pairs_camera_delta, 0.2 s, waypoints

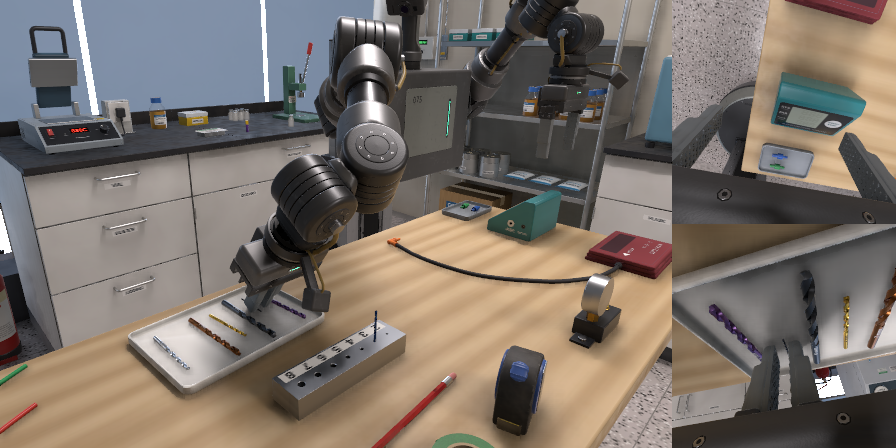R -107 104 645, -40 64 66, -72 23 -66, 11. L 436 -151 923, -1 94 35, -73 23 -65, 110. Camera 1192, 1 -94 -35

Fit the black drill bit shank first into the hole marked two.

R: position x=-1 y=+1 z=+1 rotation rx=-0.1 ry=+0.1 rz=-0.1 grip=-3 | L: position x=+0 y=+0 z=+0
